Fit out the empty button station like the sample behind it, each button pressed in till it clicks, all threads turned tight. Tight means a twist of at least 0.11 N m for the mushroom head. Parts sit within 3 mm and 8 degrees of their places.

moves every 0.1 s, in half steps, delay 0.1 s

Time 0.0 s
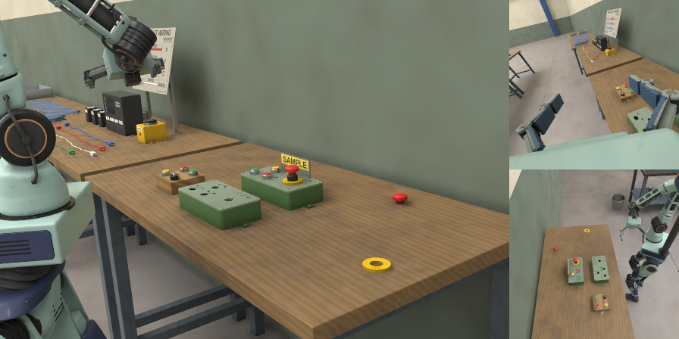C516 R418531598467532589592492538138e377457506

hold
B502500504
B505501515
B510502529
B516502542
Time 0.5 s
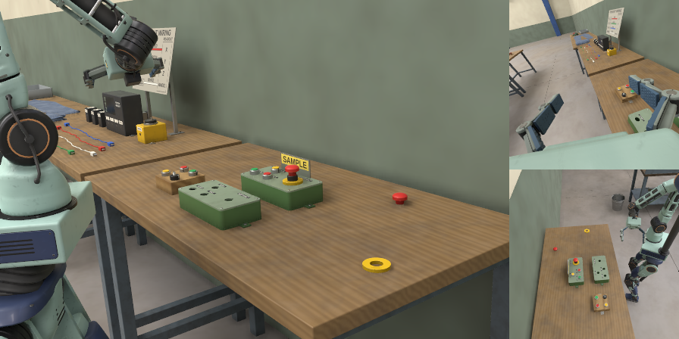C516 R417531600464532588591492540138e378457506

B521503554
B524504563
B525504570
B526504572
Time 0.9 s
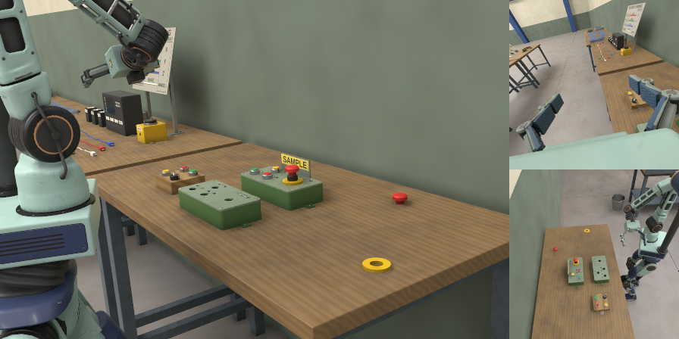C516 R411531607449532580583492555138e387457508

B526505571
B525505567
B522504561
B519503552
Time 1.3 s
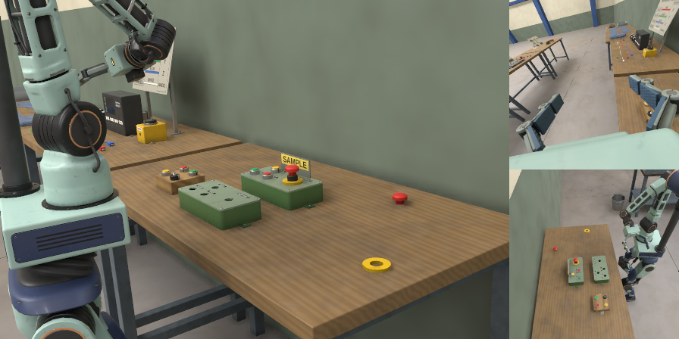C516 R402531614435532569571492570138e400457512

B515502541
B510501528
B504500514
hold
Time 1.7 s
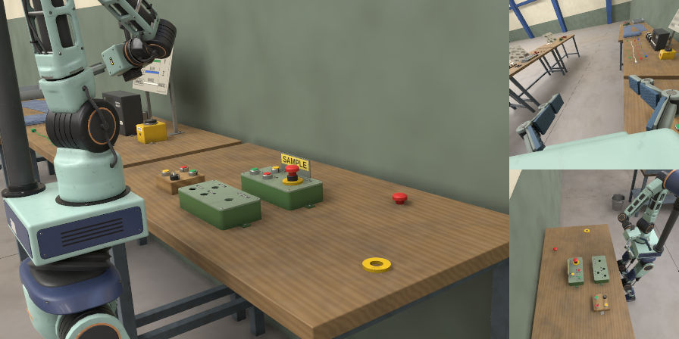C516 R395531617426532560561492579138e406457516

hold
hold
hold
hold
R516508490500500500460
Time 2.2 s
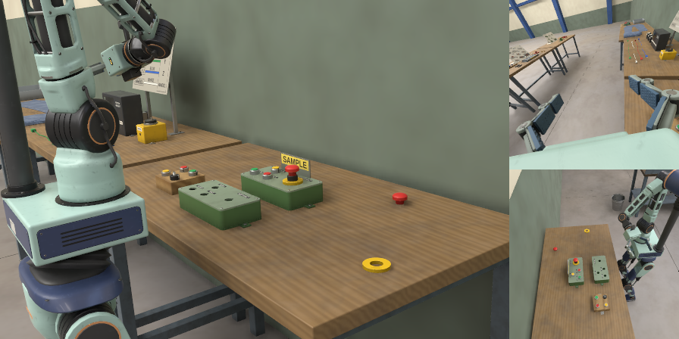C516 R395531617426532560561492579138e406457516

R536518478500500500460
R559528465499500497460
R576538454497500494460
R585542450492500489464
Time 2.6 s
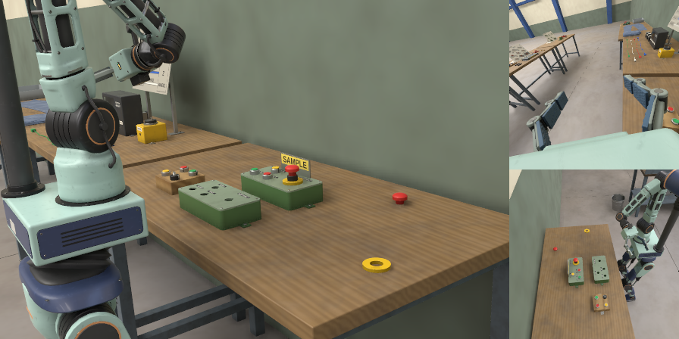C516 R403534612427532560561492579116e408457519

R591544446490498485500
R590542448487498482500
R590542448484498478500
R591542446483498476500
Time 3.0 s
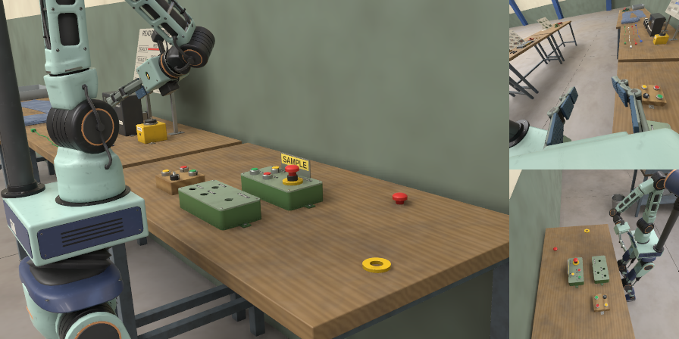C516 R422544601430543557560491580080e414456526

R591542446483498473500
R591542446484498471500
R591542446483498473500
R593542447481498472500
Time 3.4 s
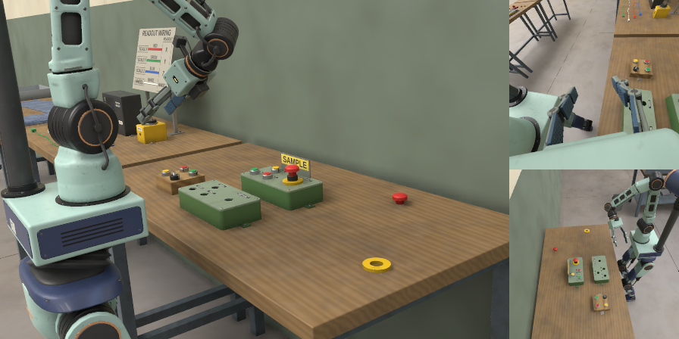C516 R442553589440562550557489581080e418456529

R592544449481500472500
R590542448483498473500
R590542448483498473500
R590544448481498472500
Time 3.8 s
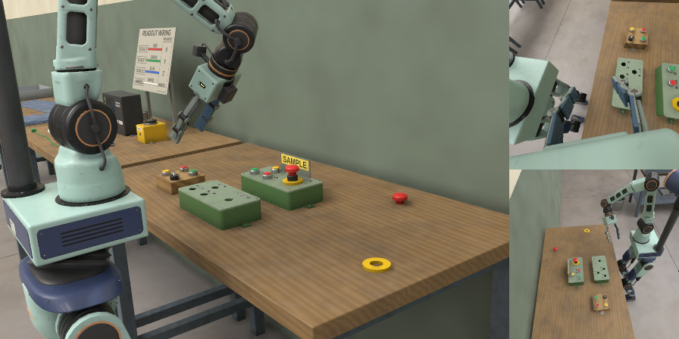C516 R462562577453578541554490583080e424457533

R590544450481498472500
R590542450481498472500
R592544449481498472500
R590544450483498473500
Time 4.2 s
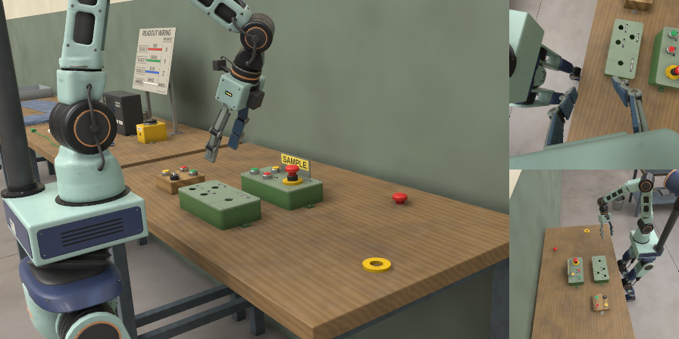C516 R481572565469591528551491585080e431458537

R590544450483498473500
R592544449481498472500
R590544448481498472500
R590544450481498472500
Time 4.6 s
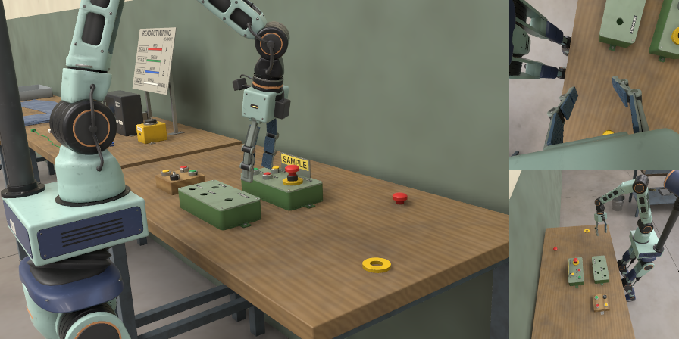C516 R501581554486598515548493587080e439461541

R590546450481498472500e538520531
R591546451481498472500
R589546452483498473500
R590546450483498476500
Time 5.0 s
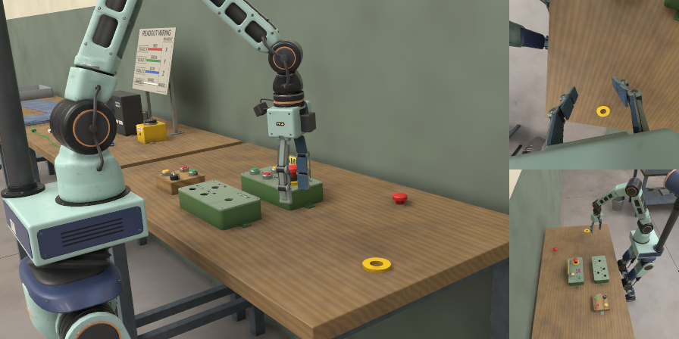C516 R520591542505600501546497589080e448466547

R592548449486498479500
R590552453489498483500
R582556455491500486500
R566556465496500491500
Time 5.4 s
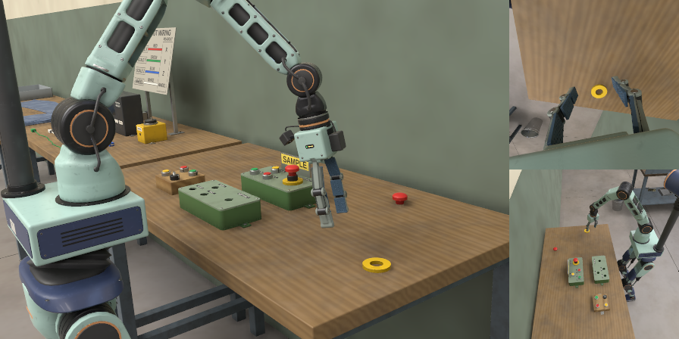C516 R539602531519598491545500590080e462474551

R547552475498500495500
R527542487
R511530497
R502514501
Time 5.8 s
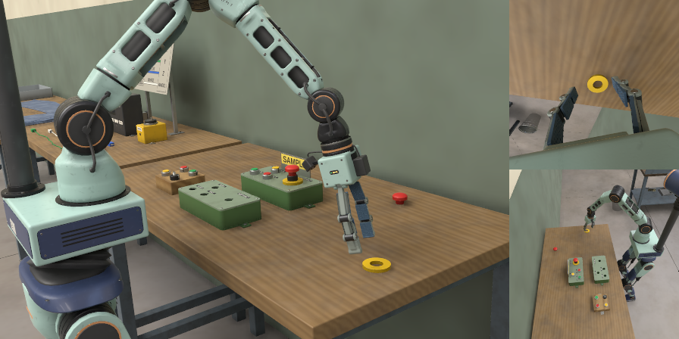C516 R550613524522597489545500589080e474483549

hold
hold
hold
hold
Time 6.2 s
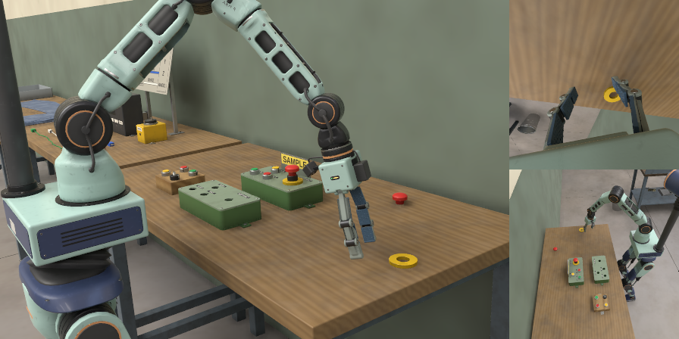C516 R550615525523597489545500589080e475484549

R516502499500480500500
R533504497500458500500
R545504496500440500500
R545504496501430498500
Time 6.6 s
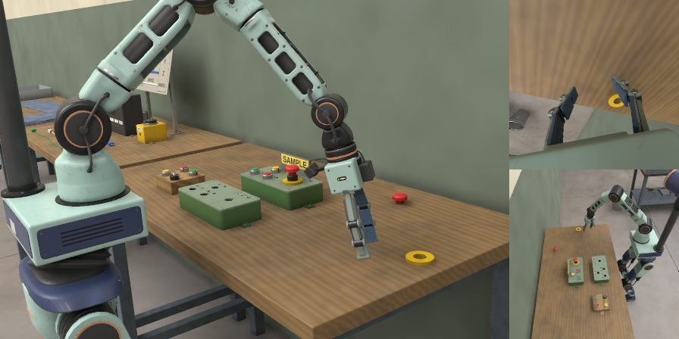C516 R553616524524597492531500595080e477485544

R535506498503448499500
R522508498503476499500
hold
hold
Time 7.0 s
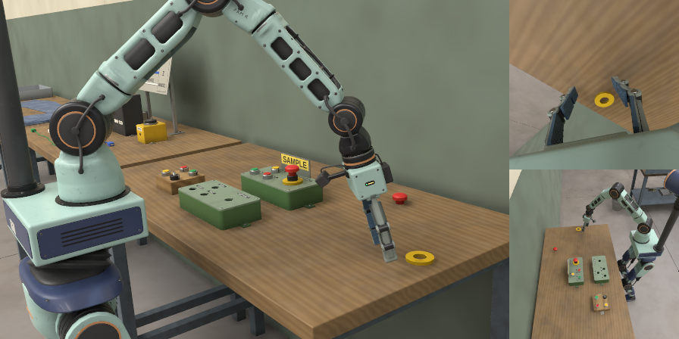C516 R561617523526597502494500600080e481487531

hold
hold
hold
R516500504
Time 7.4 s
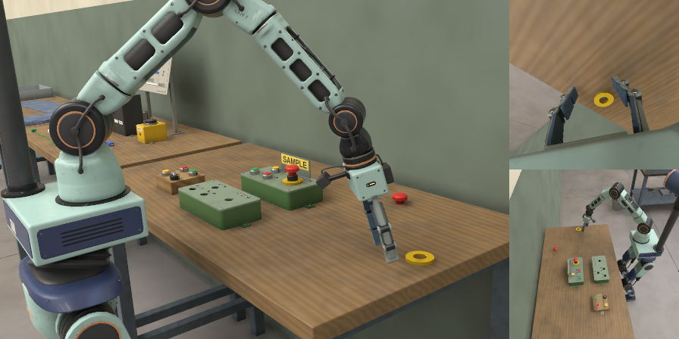C516 R561617524526597502494500600080e481487531

R535498507
R553498512
R565498514
R563498513
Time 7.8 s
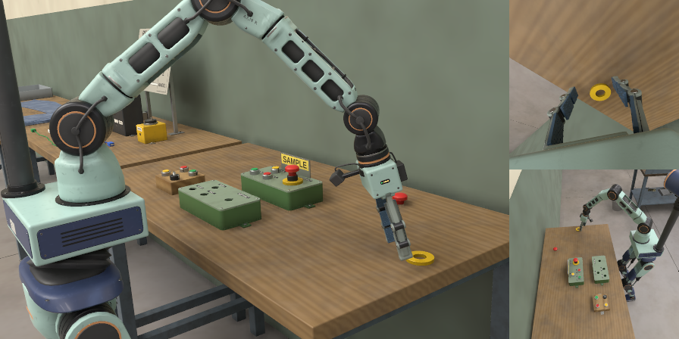C516 R568617525526597502494499600080e484491532

R553500512498500499500
R535502507
R521506504
hold
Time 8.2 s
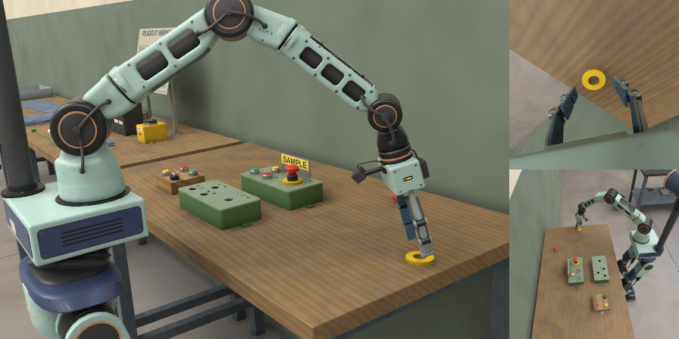C516 R580617528526597501494500600080e489499534

hold
hold
hold
hold
R499512502500500500494
